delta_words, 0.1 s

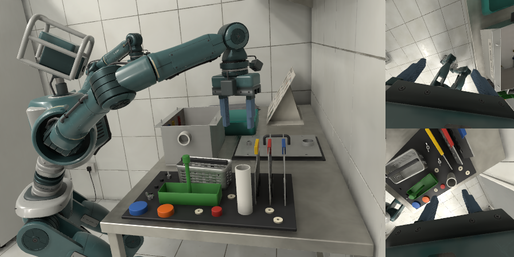R 95 202 725, 0 100 0, 81 0 -59, 58. L -271 162 1446, 0 100 0, 69 0 -73, 110. Base. Camera 464, -3 27 96, 99 10 0

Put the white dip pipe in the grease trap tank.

R right 0 tipaway 0 L right 0 B505492506
